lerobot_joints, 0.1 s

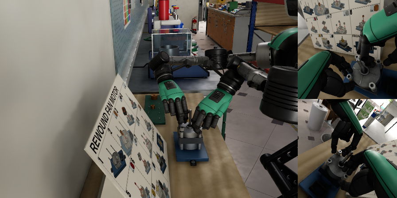R joints 85 34 -69 81 120 -81 -58, 494 -30 953, -14 14 -98, -25 95 18, 18, tips 15 30 124, 24 64 125, 6 63 125, -10 40 66, -22 39 60. L joints 112 25 -98 124 66 -105 144, 433 29 952, 16 -14 -98, -70 -71 -1, 18, tips 15 -31 125, 24 -63 125, 6 -64 125, -10 -40 66, -21 -39 60. Torso joints 210. Base. Camera 573 762 1363, 3 -92 -39, -100 -2 -3
{"right_j1.pos": 85.2, "right_j2.pos": 33.5, "right_j3.pos": -69.4, "right_j4.pos": 81.2, "right_j5.pos": 119.5, "right_j6.pos": -80.5, "right_j7.pos": -58.4, "right_grip.pos": 19, "right_thumb_x.pos": 14.9, "right_thumb_y.pos": 30.3, "right_thumb_z.pos": 124.2, "right_index_x.pos": 23.8, "right_index_y.pos": 63.6, "right_index_z.pos": 124.8, "right_middle_x.pos": 6.4, "right_middle_y.pos": 63.4, "right_middle_z.pos": 125.4, "right_ring_x.pos": -10.2, "right_ring_y.pos": 40.0, "right_ring_z.pos": 65.8, "right_little_x.pos": -21.7, "right_little_y.pos": 39.2, "right_little_z.pos": 59.7, "left_j1.pos": 111.8, "left_j2.pos": 25.3, "left_j3.pos": -97.9, "left_j4.pos": 123.6, "left_j5.pos": 66.0, "left_j6.pos": -105.2, "left_j7.pos": 144.2, "left_grip.pos": 19, "left_thumb_x.pos": 14.8, "left_thumb_y.pos": -30.6, "left_thumb_z.pos": 124.8, "left_index_x.pos": 23.7, "left_index_y.pos": -63.1, "left_index_z.pos": 125.5, "left_middle_x.pos": 6.3, "left_middle_y.pos": -63.9, "left_middle_z.pos": 124.8, "left_ring_x.pos": -9.9, "left_ring_y.pos": -40.0, "left_ring_z.pos": 65.6, "left_little_x.pos": -21.5, "left_little_y.pos": -39.1, "left_little_z.pos": 59.6, "t1.pos": 210.3, "forward.pos": 0.0, "left.pos": 0.0, "turn_left.pos": 0.0}

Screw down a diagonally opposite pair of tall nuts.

{"right_j1.pos": 85.3, "right_j2.pos": 33.6, "right_j3.pos": -69.4, "right_j4.pos": 81.3, "right_j5.pos": 119.4, "right_j6.pos": -80.4, "right_j7.pos": -58.2, "right_grip.pos": 18, "right_thumb_x.pos": 14.9, "right_thumb_y.pos": 31.3, "right_thumb_z.pos": 124.2, "right_index_x.pos": 23.8, "right_index_y.pos": 63.9, "right_index_z.pos": 124.9, "right_middle_x.pos": 6.4, "right_middle_y.pos": 61.4, "right_middle_z.pos": 125.3, "right_ring_x.pos": -10.3, "right_ring_y.pos": 39.9, "right_ring_z.pos": 65.8, "right_little_x.pos": -20.9, "right_little_y.pos": 39.3, "right_little_z.pos": 59.1, "left_j1.pos": 111.9, "left_j2.pos": 25.3, "left_j3.pos": -97.9, "left_j4.pos": 123.6, "left_j5.pos": 66.0, "left_j6.pos": -105.2, "left_j7.pos": 144.1, "left_grip.pos": 16, "left_thumb_x.pos": 14.8, "left_thumb_y.pos": -33.6, "left_thumb_z.pos": 124.8, "left_index_x.pos": 23.7, "left_index_y.pos": -61.1, "left_index_z.pos": 125.5, "left_middle_x.pos": 6.5, "left_middle_y.pos": -64.3, "left_middle_z.pos": 124.9, "left_ring_x.pos": -10.0, "left_ring_y.pos": -40.0, "left_ring_z.pos": 65.8, "left_little_x.pos": -21.3, "left_little_y.pos": -39.1, "left_little_z.pos": 59.6, "t1.pos": 210.3, "forward.pos": 0.1, "left.pos": -0.1, "turn_left.pos": 0.0}
